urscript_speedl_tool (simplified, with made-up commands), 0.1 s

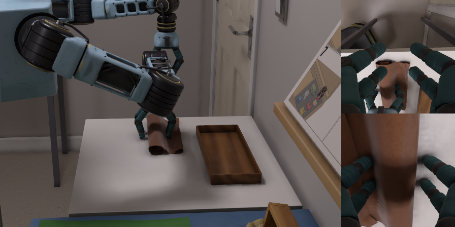R -41 663 1505, 0 100 0, -100 0 -4, 63, tips 19 -40 131, 19 40 131, -19 40 131, -19 -40 131. L -9 532 1716, 0 100 0, 100 0 5, 30, tips 19 23 131, 19 -23 131, -19 -23 131, -19 23 131. Base. Camera 678, 0 37 93, 100 -1 0

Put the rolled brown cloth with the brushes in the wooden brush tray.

right: speedl(in_tool([0.000, 0.000, 0.000, 0.00, 0.00, 0.00]), a=5)
right: rq_move(159)
right: set_thumb([0.000, 0.020, 0.000])
right: set_index([0.000, -0.020, 0.000])
right: set_middle([0.000, -0.020, 0.000])
right: set_ring([0.000, 0.020, 0.000])
left: speedl(in_tool([0.000, 0.000, 0.000, 0.00, 0.00, 0.00]), a=5)
left: rq_move(185)
left: set_thumb([0.000, 0.000, 0.000])
left: set_index([0.000, 0.000, 0.000])
left: set_middle([0.000, 0.000, 0.000])
left: set_ring([0.000, 0.000, 0.000])
set_base([0.000, 0.000, 0.00])
